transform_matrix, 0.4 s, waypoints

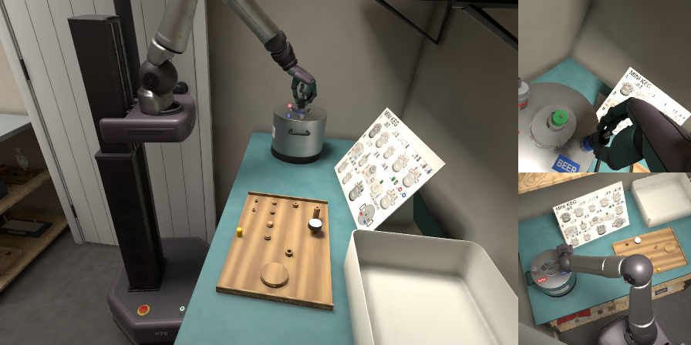R 555 121 1040, 1 1 -100, 98 -21 1, 18, tips 14 29 124, 23 62 125, 6 62 125, -11 43 56, -22 42 51. Base. Camera 290 -996 1394, 9 85 -51, 100 -8 4
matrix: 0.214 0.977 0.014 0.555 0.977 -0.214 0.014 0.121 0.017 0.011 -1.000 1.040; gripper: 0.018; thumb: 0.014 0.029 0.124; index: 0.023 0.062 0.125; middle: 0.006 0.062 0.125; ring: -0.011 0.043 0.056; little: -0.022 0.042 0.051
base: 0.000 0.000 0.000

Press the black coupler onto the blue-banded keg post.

matrix: 0.214 0.977 0.015 0.555 0.977 -0.215 0.014 0.122 0.017 0.011 -1.000 1.037; gripper: 0.003; thumb: 0.018 0.051 0.117; index: 0.021 0.048 0.120; middle: 0.006 0.054 0.122; ring: -0.011 0.043 0.055; little: -0.021 0.041 0.051
